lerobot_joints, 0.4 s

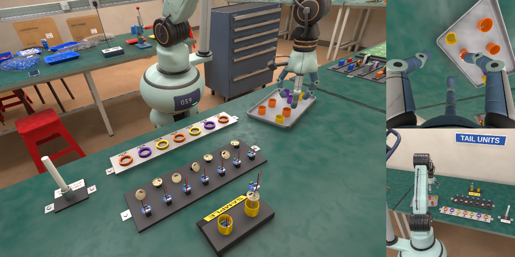R joints -16 28 93 -4 50 -108, 492 142 101, 0 0 -100, -58 81 0, 65, tips 0 -48 147, 32 18 147, -32 18 147. Torso joints 227. Base. Camera 854 -441 439, -72 40 -57, 54 84 -9
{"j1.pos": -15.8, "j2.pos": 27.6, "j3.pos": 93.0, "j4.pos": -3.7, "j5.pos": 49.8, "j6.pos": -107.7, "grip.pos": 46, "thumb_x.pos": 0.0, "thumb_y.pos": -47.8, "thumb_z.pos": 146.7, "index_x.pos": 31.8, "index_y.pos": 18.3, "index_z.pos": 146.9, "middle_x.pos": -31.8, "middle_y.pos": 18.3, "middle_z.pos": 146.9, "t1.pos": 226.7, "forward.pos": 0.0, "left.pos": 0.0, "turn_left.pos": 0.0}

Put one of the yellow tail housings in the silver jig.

{"j1.pos": -15.8, "j2.pos": 27.6, "j3.pos": 93.2, "j4.pos": -3.7, "j5.pos": 49.3, "j6.pos": -108.0, "grip.pos": 29, "thumb_x.pos": 0.0, "thumb_y.pos": -32.1, "thumb_z.pos": 146.8, "index_x.pos": 23.1, "index_y.pos": 13.7, "index_z.pos": 146.9, "middle_x.pos": -23.2, "middle_y.pos": 13.7, "middle_z.pos": 146.9, "t1.pos": 226.7, "forward.pos": 0.1, "left.pos": 0.0, "turn_left.pos": 0.0}
